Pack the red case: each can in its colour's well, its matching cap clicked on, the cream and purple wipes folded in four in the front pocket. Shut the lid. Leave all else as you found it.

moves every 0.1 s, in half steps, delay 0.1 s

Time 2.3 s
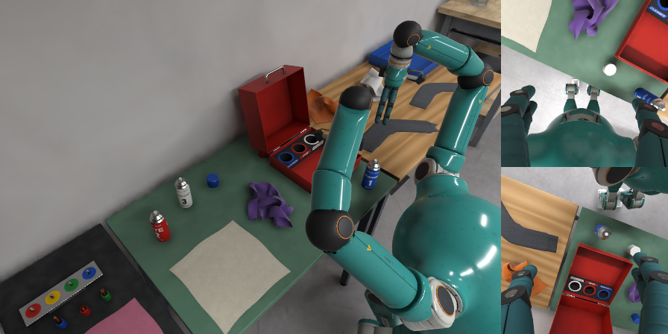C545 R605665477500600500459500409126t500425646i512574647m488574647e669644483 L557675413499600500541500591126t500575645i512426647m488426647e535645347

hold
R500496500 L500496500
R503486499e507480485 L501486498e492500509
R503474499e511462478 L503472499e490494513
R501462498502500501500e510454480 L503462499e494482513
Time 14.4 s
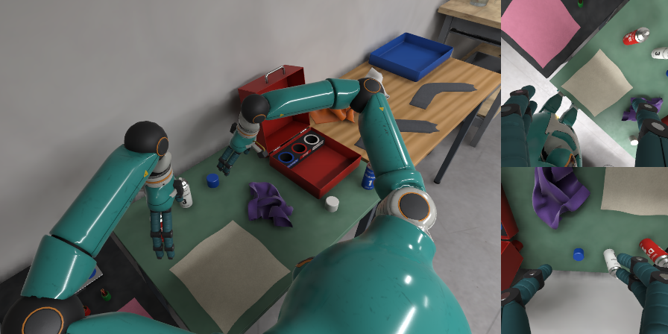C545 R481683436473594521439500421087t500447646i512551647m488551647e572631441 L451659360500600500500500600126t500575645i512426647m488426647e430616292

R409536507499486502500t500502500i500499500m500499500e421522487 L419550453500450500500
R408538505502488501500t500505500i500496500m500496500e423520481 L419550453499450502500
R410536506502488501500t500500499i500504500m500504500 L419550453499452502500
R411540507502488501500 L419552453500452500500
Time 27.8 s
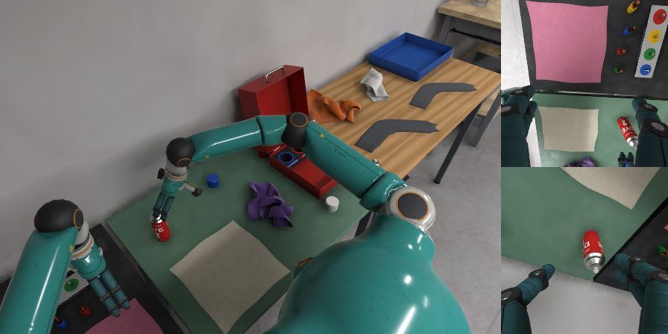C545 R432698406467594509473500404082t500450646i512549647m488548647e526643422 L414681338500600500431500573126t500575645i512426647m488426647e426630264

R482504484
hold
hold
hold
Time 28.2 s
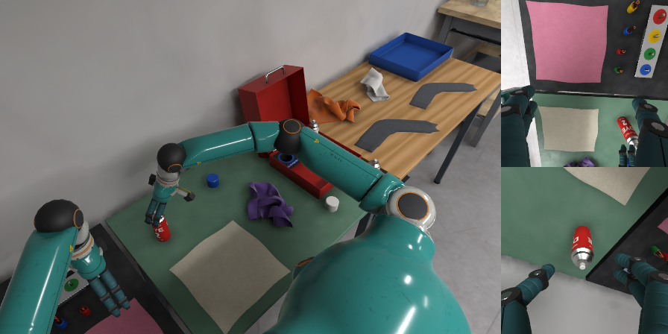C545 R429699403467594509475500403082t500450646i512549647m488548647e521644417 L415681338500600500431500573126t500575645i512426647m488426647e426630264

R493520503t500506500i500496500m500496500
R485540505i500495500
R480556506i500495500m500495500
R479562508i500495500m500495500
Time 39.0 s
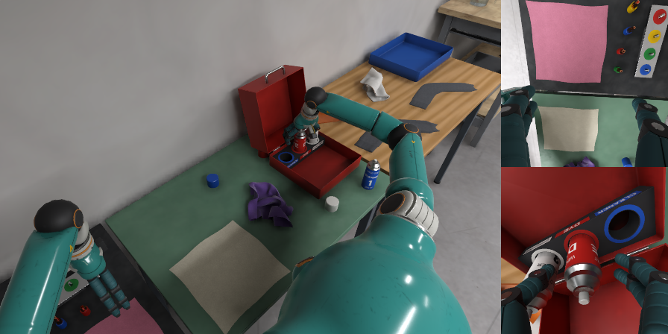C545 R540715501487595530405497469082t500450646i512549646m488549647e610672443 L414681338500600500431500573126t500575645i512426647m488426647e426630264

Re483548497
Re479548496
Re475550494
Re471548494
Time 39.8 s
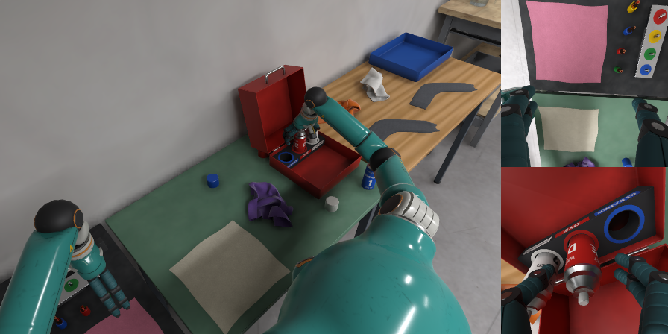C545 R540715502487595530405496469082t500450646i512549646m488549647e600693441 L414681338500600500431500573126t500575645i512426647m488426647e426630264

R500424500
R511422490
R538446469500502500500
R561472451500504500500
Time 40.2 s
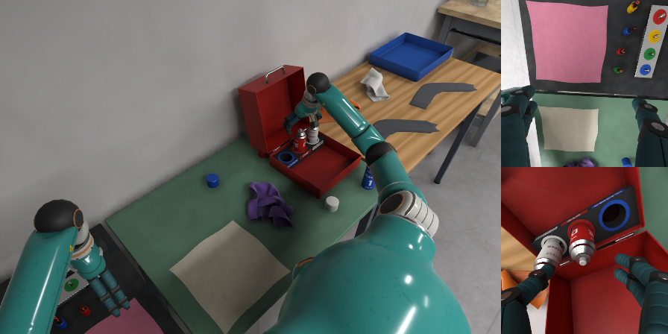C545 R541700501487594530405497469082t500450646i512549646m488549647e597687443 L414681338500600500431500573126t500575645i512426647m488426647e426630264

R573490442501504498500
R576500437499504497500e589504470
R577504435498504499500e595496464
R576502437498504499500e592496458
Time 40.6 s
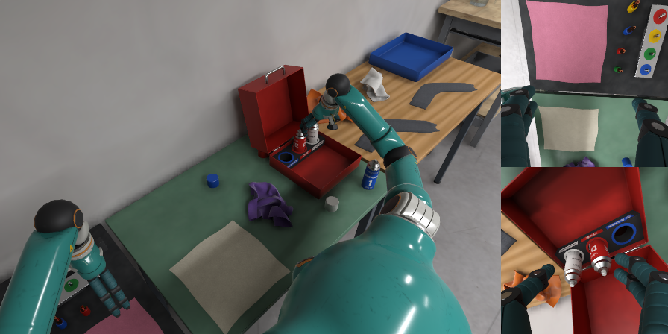C545 R557697489488594531404498472082t500450646i512549646m488549647e613688439 L415681338500600500431500573126t500575645i512426647m488426647e426630264

R576502437498504499500e585498453
R576502437501506498500e582498447
R576504437e578500442
R579502436498504499500e574500437
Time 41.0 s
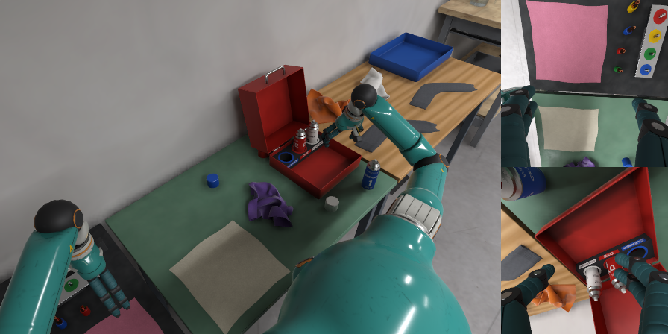C545 R574697475490594533403498476082t500450646i512549646m488549647e632688428 L415681338500600500431500573126t500575645i512426647m488426647e426630264

R578506438498506499500e569502434
R575504438498506499500e563502431
R574504440498504499500e559504426
R565502448499504497500e552500431
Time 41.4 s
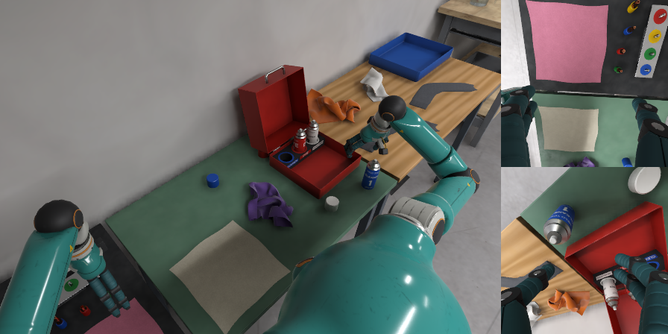C545 R591698461492594533402499479082t500450646i512549646m488549647e648689414 L414681338500600500431500573126t500575645i512426647m488426647e426630264

R547506461e539494444
R528506477498502499500e526492462
R512504491e514494481
hold
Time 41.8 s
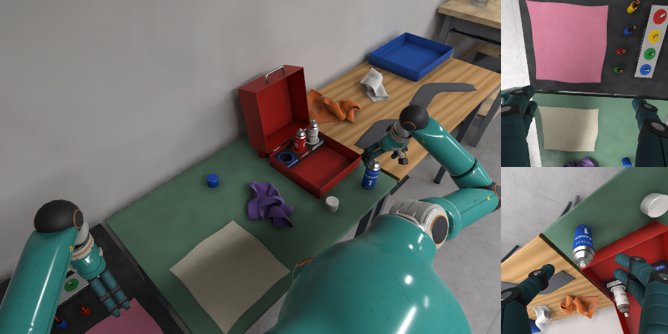C545 R602699453493594534402500481082t500450646i512549646m488549647e657688401 L415681338500600500431500573126t500575645i512426647m488426647e426630264

hold
hold
R498520508t500506500i500495500m500495500e509494489
R497542517e514486481
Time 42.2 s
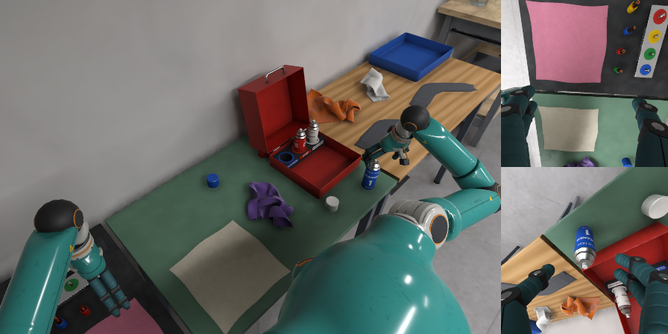C545 R603699452494594533402500481082t500450646i512549646m488549647e657688400 L414681338500600500431500573126t500575645i512426647m488426647e426630264

R498556522i500495500e520478475
R498562522i500495500m500495500e515484479
R497556520i500495500m500495500e505504489
R497544517t500502500i500495500m500495500e501512494
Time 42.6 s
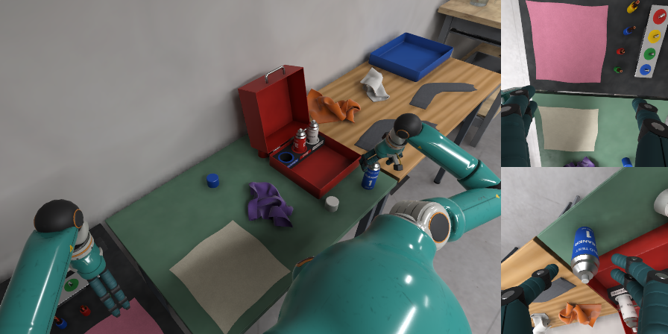C545 R602710457494594533402500482071t500456646i512543646m488544647e661684396 L415681338500600500431500573126t500575645i512426647m488426647e426630264

R498524511t500504500i500495500m500495500
Rt500505500i500495500m500495500
Rt500505500i500495500m500495500
Rt500505500i500495500m500495500
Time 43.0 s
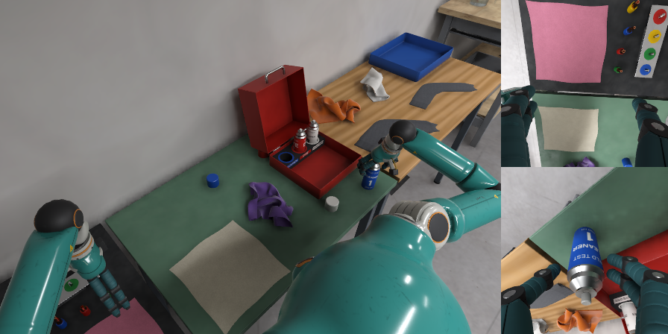C545 R602716459494594533402500482062t500459646i512538646m488538647e660685396 L414681338500600500431500573126t500575645i512426647m488426647e426630264

Rt500505500i500495500m500495500
Rt500505500i500495500m500495500
Rt500505500i500495500m500495500
Rt500505500i500495500m500495500
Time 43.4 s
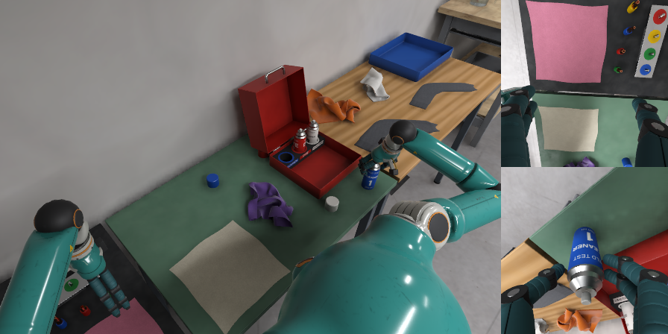C545 R602716459494594533402500482050t500465646i512532646m488532647e660685396 L414681338500600500431500573126t500575645i512426647m488426647e426630264

Rt500505500i500495500m500495500
Rt500505500i500495500m500495500
Rt500505500i500501500m500495500
Rt500501500i500499500m500499500
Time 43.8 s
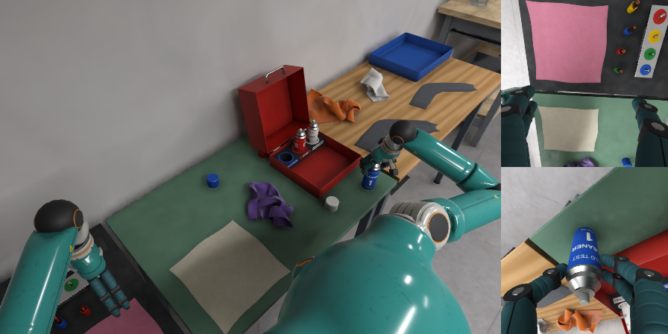C545 R602716459494594533402500482040t500470646i512528647m488526647e660685396 L414681338500600500431500573126t500575645i512426647m488426647e426630264

Rt500509497i500492498m500493498
Rt500517494i500485496m500487496
Rm500487496
R500500500m500486496
Ri500486496
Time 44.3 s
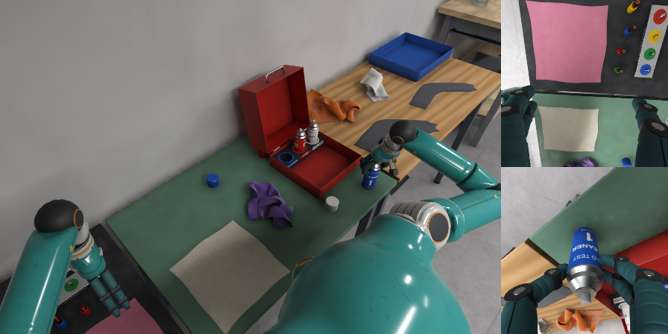C545 R602717459494594533402500482037t500472645i512527646m488525647e660686396 L414681338500600500431500573126t500575645i512426647m488426647e426630264

Rt500516495i500485496
hold
R500496500
R498480499
R493458503t500517495m500486496
R474440512502498501500i500485496m500485496
R451432519500496500500t500519494i500484496m500484495
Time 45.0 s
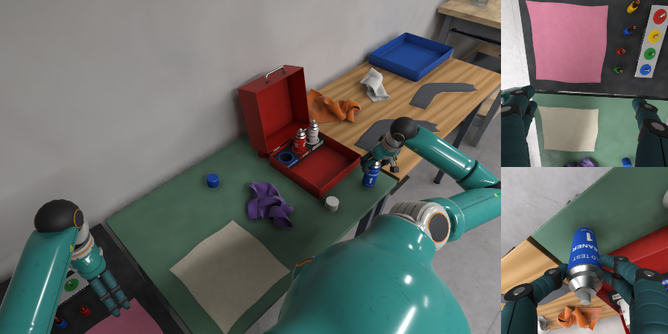C545 R601712459494594533402500482037t500472645i512527646m488525647e660684398 L415681338500600500431500573126t500575645i512426647m488426647e426630264

R432440526500494500500t500521493i500482495m500483495
R417456531500492500500t500522492i500481494m500482494
R411476534500490500500
R407490537500490500500e449416560
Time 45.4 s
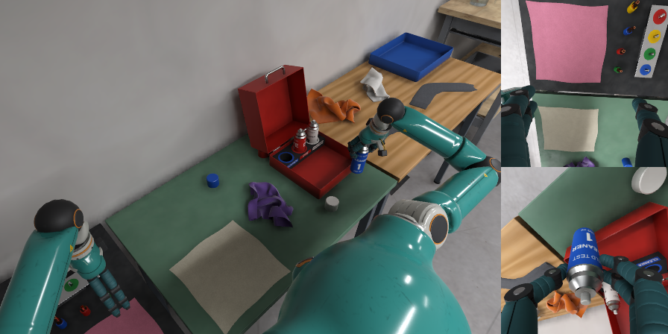C545 R587700465492594533403500477037t500473645i512527646m488525647e653672413 L414681338500600500431500573126t500575645i512426647m488426647e426630264

R404496537500490500500
R404498537502490501500
R404498537501490503500
R404498537501490503500
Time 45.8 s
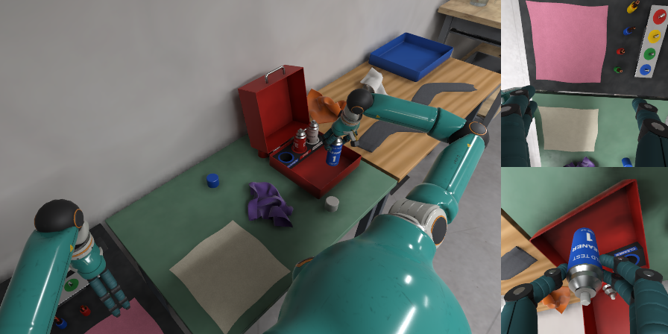C545 R566698473490594532405501470036t500473645i512527646m488525646e640651425 L415681338500600500431500573126t500575645i512426647m488426647e426630264

R406498539502490501500
R406500539502490501500e382408509
R404500537501490503500
R406502534499490502500
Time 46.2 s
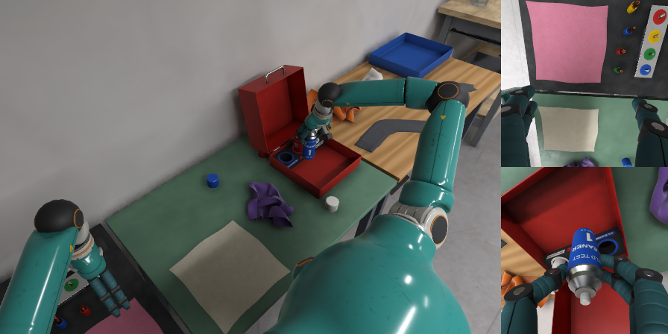C545 R545697481488594532407501464036t500473645i512527646m488525646e615625428 L414681338500600500431500573126t500575645i512426647m488426647e426630264

R421500529501490503500
R441500520501492503500e444506510
R469500512e477510507
hold
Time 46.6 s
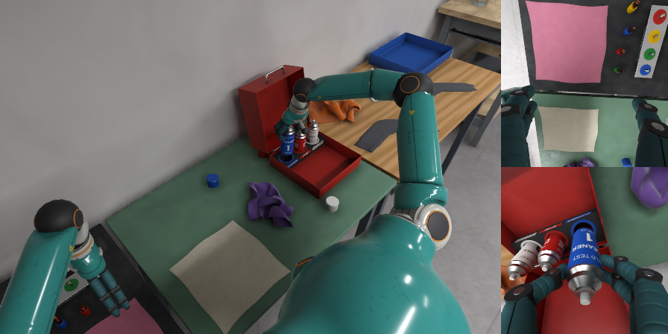C545 R527697488485594530410500457036t500473645i512527646m488525646e595622431 L414681338500600500431500573126t500575645i512426647m488426647e426630264

hold
hold
R502514504499500497500
R505530508496500495500
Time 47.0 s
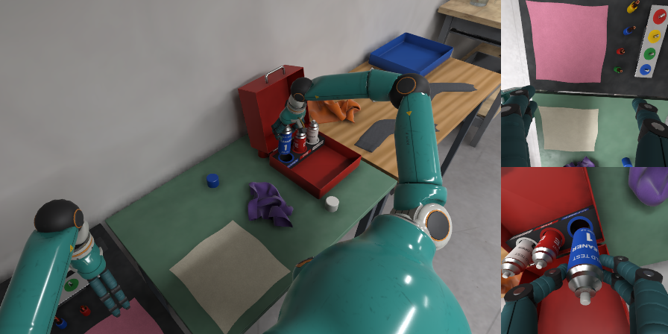C545 R527697488485594531410499457036t500473645i512527646m488525646e595622431 L415681338500600500431500573126t500575645i512426647m488426647e426630264

R507534507495500497500e490518513
R505530503497500498500e500520512
R503526502e499516509
R500526500e497512505
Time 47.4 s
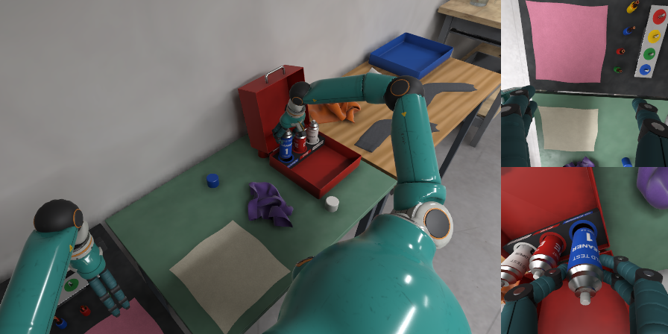C545 R528704489487595528410501457036t500473645i512527646m488525646e593625433 L414681338500600500431500573126t500575645i512426647m488426647e426630264

R498526499
R498532499
R500534500
R501534498
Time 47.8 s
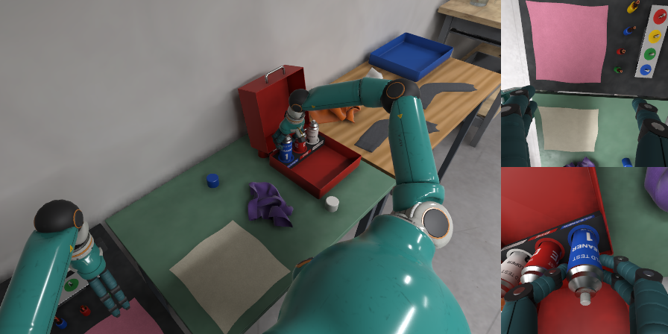C545 R528710489488595528410501457036t500473645i512527646m488525646e592628434 L414681338500600500431500573126t500575645i512426647m488426647e426630264

R500520500
R500506500
hold
hold
